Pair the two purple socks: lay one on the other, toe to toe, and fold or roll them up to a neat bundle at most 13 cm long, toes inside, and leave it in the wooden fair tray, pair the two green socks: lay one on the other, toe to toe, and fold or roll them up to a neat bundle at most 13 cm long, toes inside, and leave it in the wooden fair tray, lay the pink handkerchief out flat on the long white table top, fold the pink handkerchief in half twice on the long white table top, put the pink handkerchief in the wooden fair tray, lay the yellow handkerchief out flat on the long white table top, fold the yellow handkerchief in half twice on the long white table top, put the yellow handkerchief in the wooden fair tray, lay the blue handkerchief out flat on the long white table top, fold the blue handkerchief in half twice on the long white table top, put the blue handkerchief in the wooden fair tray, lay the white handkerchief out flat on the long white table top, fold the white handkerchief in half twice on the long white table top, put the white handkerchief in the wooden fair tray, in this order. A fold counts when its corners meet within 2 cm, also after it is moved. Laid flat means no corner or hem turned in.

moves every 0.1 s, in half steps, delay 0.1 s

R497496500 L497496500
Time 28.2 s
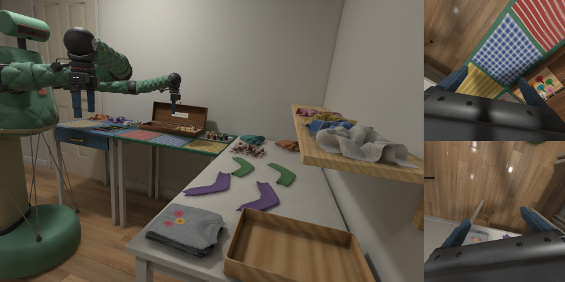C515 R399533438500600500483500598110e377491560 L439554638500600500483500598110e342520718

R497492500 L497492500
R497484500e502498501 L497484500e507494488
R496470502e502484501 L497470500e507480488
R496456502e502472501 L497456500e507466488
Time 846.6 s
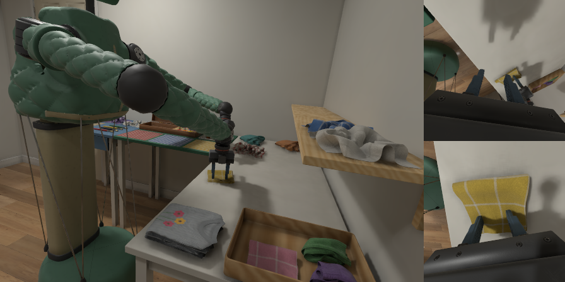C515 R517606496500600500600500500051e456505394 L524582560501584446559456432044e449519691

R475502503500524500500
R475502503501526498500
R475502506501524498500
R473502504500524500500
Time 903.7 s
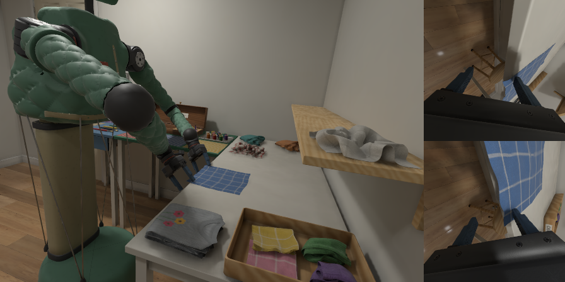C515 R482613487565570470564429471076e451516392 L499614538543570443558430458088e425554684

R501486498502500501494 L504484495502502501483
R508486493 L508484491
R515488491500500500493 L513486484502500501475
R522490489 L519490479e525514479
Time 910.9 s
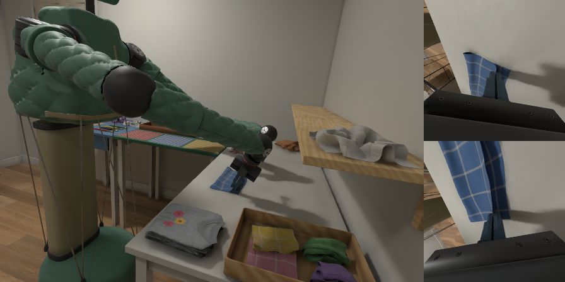C515 R531602467466591523585541466002e451506387 L549602517451585480584540464002e487554619

R504498495499500502510 L503496497500500500510
R509498495499500502520 L508496496500500500520
R509496495 L509494495
R509496495500500500519 L511494493502500501515
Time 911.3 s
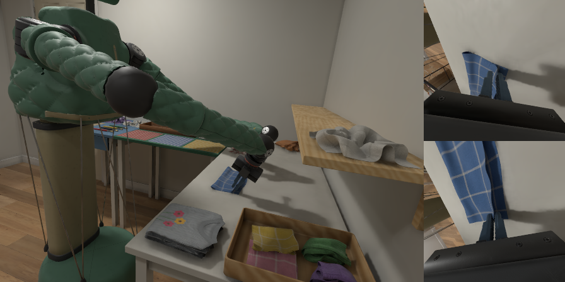C515 R533602466465591523585541466022e452506389 L551602516451585480584540464022e488554618

R511494493 L512492494
R515494494500500500503 L515492494
R516492493 L515490494
R515490494498500499503e516502525 L515490494500500500505
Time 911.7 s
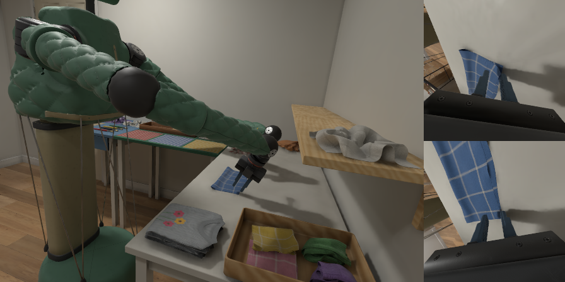C515 R536601465465591523585541466028e453506390 L554601515450584480584541465025e490553616

R511488496e515500523 L513488497
R507486498500500497509e516500521 L508486499500500497503
R503484497498496493500 L503484503498502490500
R498478499493492487509 L501478506495506483500
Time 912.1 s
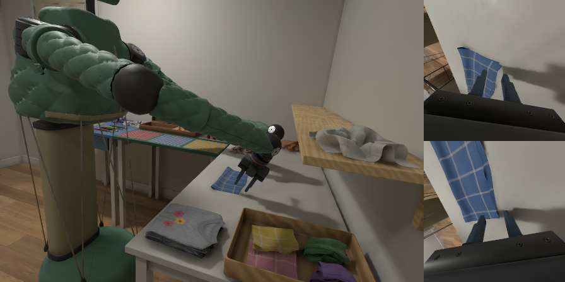C515 R538600465466591522585540466040e454505391 L556599515451585480584540464033e491551614

R491474505491490482500 L496474512494508482500
R487468510491488482509 L493468518494508482505
R484462513491488482500 L490462522494506482500
R480456515491490482509 L487456526494508482500
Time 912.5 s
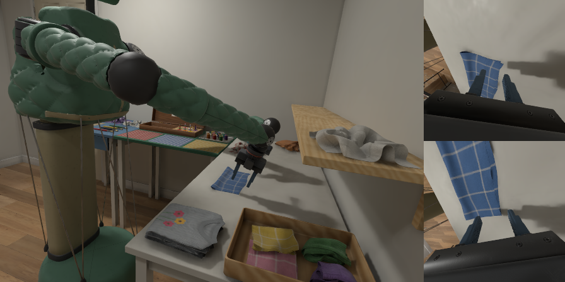C515 R537594466476596514592528471058e453499388 L556594518461590479587527458038e490550621

R474454520491490482500 L483452530494508482500
R472454521493490484500 L482452529495508483500
R482470513495494491500 L486468517496504489500
L493486505498502496503
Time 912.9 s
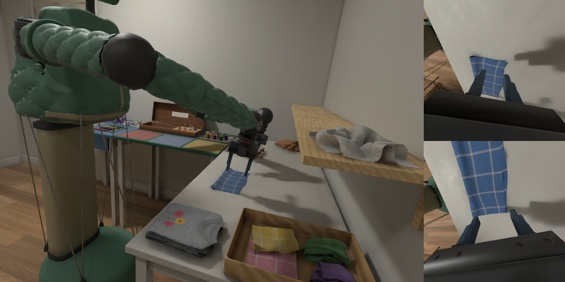C515 R532585470487599506596514476067e452489384 L553584524472593476587514452038e487546634

R497498497
hold
hold
hold
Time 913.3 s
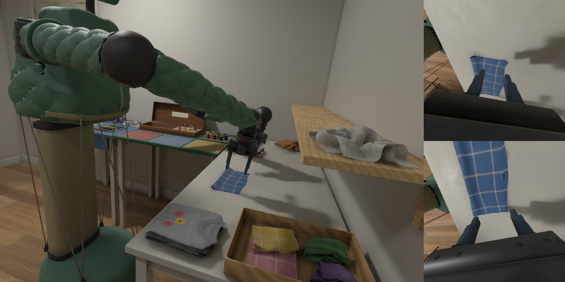C515 R532585470487599506596514476067e452489384 L553585524472593476587514452041e487546634

hold
hold
hold
L497496500
R497496500
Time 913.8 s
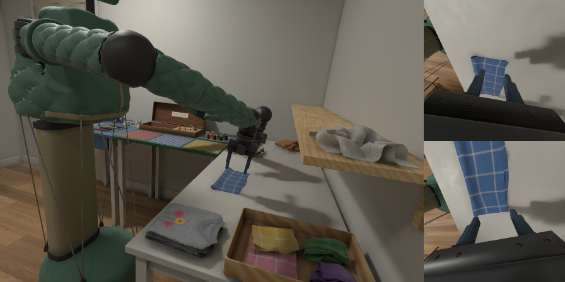C515 R532585470487599506596514476067e452489384 L553584524472593476587514452041e487546634

hold
hold
hold
R498498509500488497504 L497492513497502497500
R499498520501476496508 L497488529495504493500
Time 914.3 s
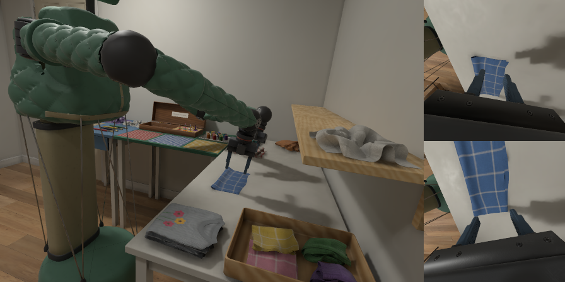C515 R532585471487599506596514476067e452489384 L553584524472593476587514452041e487546634

R499498527499472494500 L495486537492506491500
R500498526499472494505 L494486536492506491500
R500498523498470496500 L492486535493506492500
R500500523500470497504 L492488532493508492500
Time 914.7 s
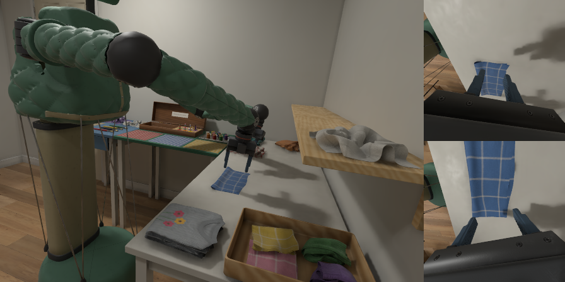C515 R532585476489599503599511497079e455489388 L552582532477593472585506448041e482544644

R501500521501472496500 L491488531493508492500
R499502520499472494505 L489488530492506491503
R499500520499470494500 L486490530492506491500
R499500520499470494504 L485492531493506492500
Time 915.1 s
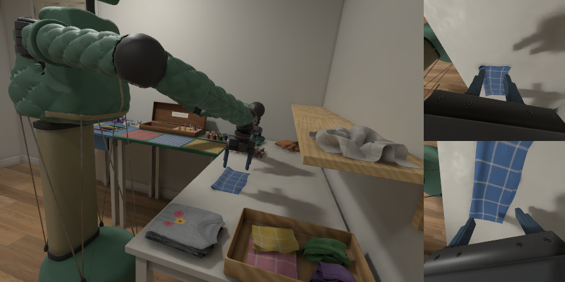C515 R533586481492600501598508518088e457489391 L550580539481593468583498444044e477542653

R501500518499472494500 L485492529493506492500
R499502517501472496504 L483494527493506492500
R500502516501472496500 L481494523492508491500
R500504513498472496500e516504525 L481494523492508491500
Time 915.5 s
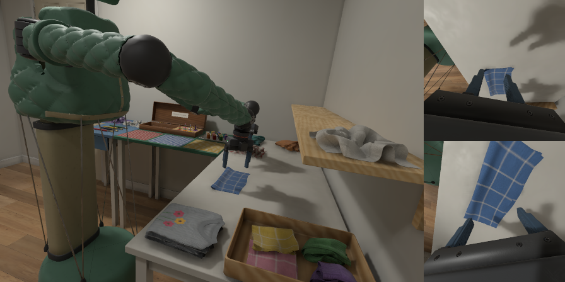C515 R533586484495600500593505536096e458489393 L548580544484592465580491441044e474541659

R500504513500472497500e516504525 L477496522492506491500
R500504513501472498500 L476498524495506491500
R500508513501472498500 L470498525493506489500
R500510513501470498503 L464500525492506491500
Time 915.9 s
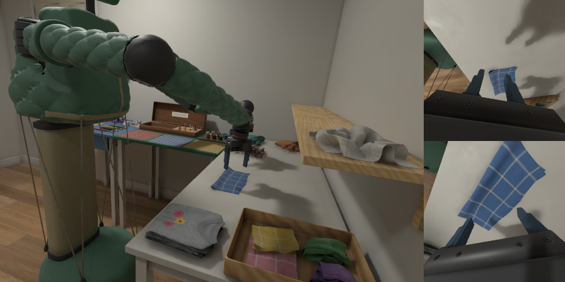C515 R534588488497600499582503557096e460489396 L543579550489591461575482437044e466538669

R500512513501472498500 L460500524492506491500
R500514513501472498500 L459500526493506489500
R498516512501472498500 L460502527493506489500
R500516510501472498500 L460504524492506491500
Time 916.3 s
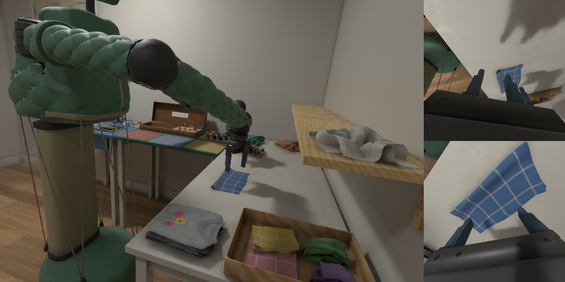C515 R534592491498600499569502573099e461491399 L535580556494590456571473435044e457533679

R499518507501472498500 L461502523492508491500
R499518507501472498500 L462502521492508491500
R499518507501470498500 L468502518492506491500
R499518507501472498500 L473500514493506489503
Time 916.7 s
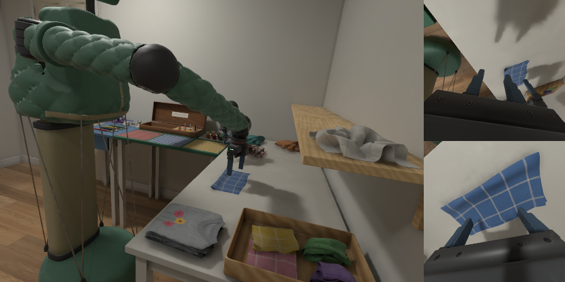C515 R535596493499600500552501585099e462493400 L528581561498587451565464433044e449528688

R499518504501472498500 L481498511493506489500
R499518502501474498500 L486498504493506492500
R497518500500482500500 L493496499497504495500
R496518499500492500500
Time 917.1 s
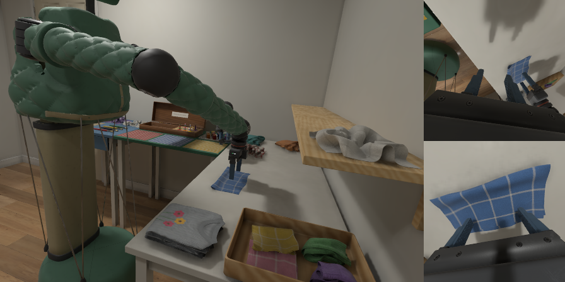C515 R535600494500600500534500594099e462496402 L525582563501585447560457433047e446524691

R497518497500496500500 L498496499
R498518499
R497510500
hold
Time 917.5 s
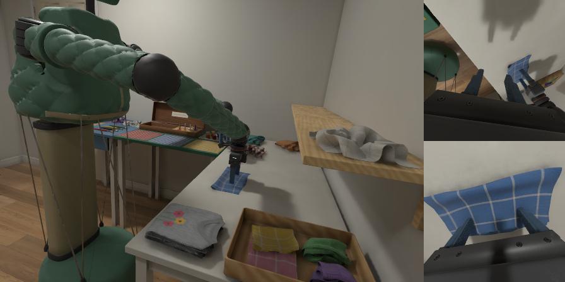C515 R535605494500600500532500595099e463498403 L525582563502585447560457433047e446524691

hold
hold
R498498499
R498500499
R498502499
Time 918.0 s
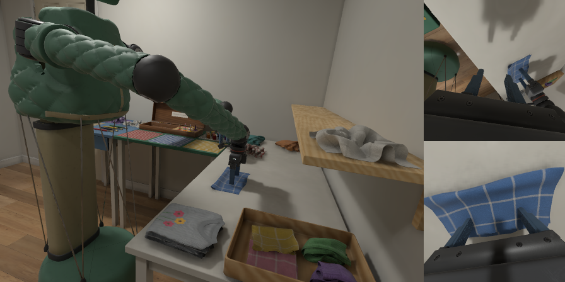C515 R535605494500600500532500595099e462498403 L525582563502585447560457433047e446524691

hold
R498502499
R497502500
R496502499
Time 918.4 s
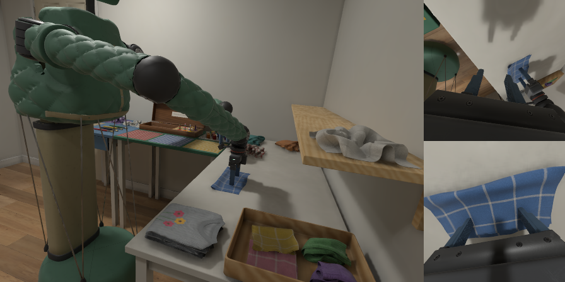C515 R535606494500600500532500595099e463499403 L525582563502585447560457433047e446524691

R497502497
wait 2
R497502500500502500500
R496502499500510500500
R496502499500520500500
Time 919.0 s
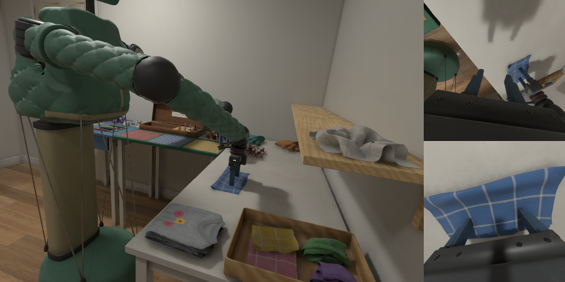C515 R535606494500600500533500594099e462499403 L525582563502585447560457433047e446524691

R496502499500526500500
R496502499500528500500
R496502499500528500500
R494502498500528500500
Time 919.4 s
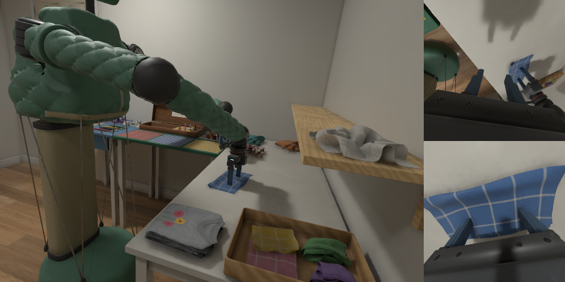C515 R535606494500600500549500587099e462500403 L525582563502585447560457433047e446524691

R494502498500526500500
R493502499500528500500
R493502499500528500500
R493502499500528500500
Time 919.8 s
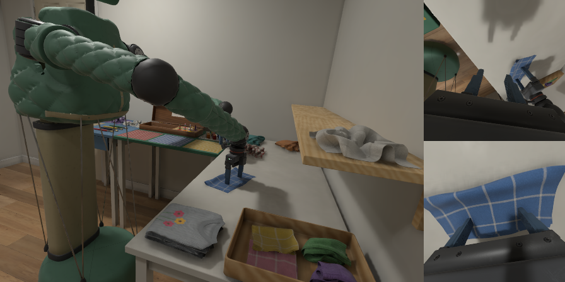C515 R534606494500600500565500576099e462501402 L525582563502585447560457433047e446524691

R493502499500528500500
R492502501500530500500
R490500502500530500500
R490502502500528500500
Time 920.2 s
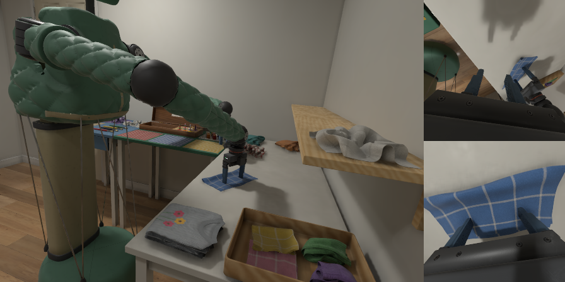C515 R533606494500600500577500564099e461501402 L525582563502585447560457433047e446524691

R490502502500528500500
R490500502500528500500
R489502504500530500500
R489502504500528500500
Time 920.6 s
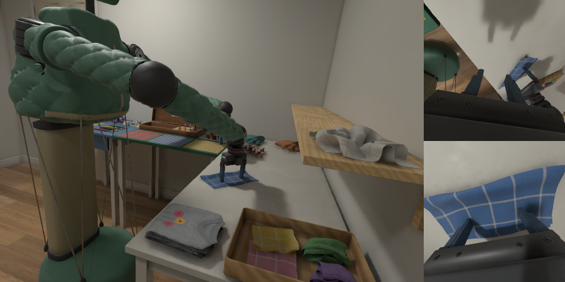C515 R532606495500600500589500545099e461503401 L525582563502585447560457433047e446524691

R487502503500528500500
R487502503500528500500
R486502504500530500500
R485502506500528500500
